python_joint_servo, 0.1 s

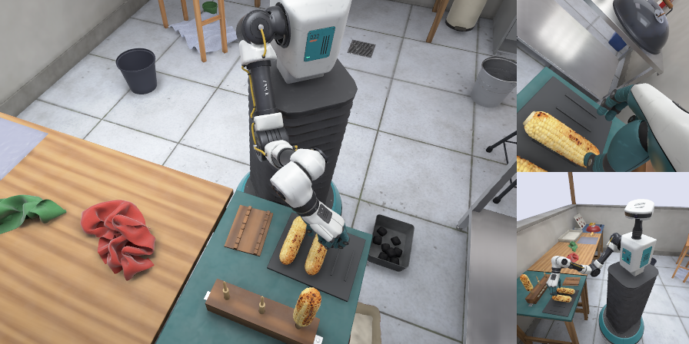R joints 41 4 96 31 -103 -37, 577 -176 127, 4 -2 -100, 65 76 1, 54, tips 15 12 124, 24 81 126, 6 81 125, -10 40 66, -22 39 60. Torso joints 315. Base. Camera 949 -483 989, -58 20 -79, 32 95 0
arm.servo_j([0.708, 0.067, 1.671, 0.535, -1.798, -0.642])
arm.gripper.move(0.054)
arm.move_thumb(0.015, 0.012, 0.124)
arm.move_index(0.024, 0.081, 0.126)
arm.move_middle(0.006, 0.081, 0.125)
arm.move_ring(-0.010, 0.040, 0.066)
arm.move_little(-0.022, 0.039, 0.060)
torso.move(0.315)
base.move(0.000, 0.000, 0.000)

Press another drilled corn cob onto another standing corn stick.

arm.servo_j([0.730, 0.119, 1.560, 0.707, -1.814, -0.512])
arm.gripper.move(0.055)
arm.move_index(0.023, 0.081, 0.125)
arm.move_little(-0.021, 0.039, 0.060)
